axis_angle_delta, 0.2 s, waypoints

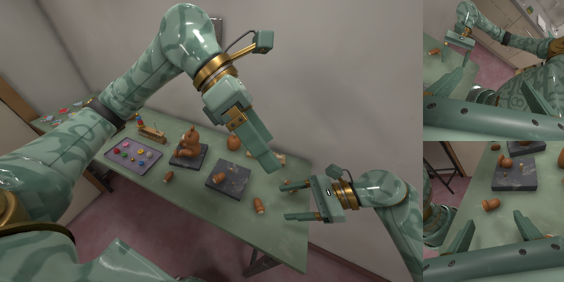R 438 -79 56, -24 78 -58, 96 29 0, 73. L 365 28 313, -18 -77 -61, -90 -13 42, 110. Base. Head 26 45. Camera 173 36 495, 64 31 -71, 44 -90 0

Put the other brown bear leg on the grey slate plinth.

right position: -1.2 4.5 -0.8; rotation: 0.03 0.01 1.00 10.1
left position: 0.0 0.0 0.0; rotation: -0.95 -0.30 -0.05 0.1
base: 0.0 0.0 0.0
head: -0.1 0.0
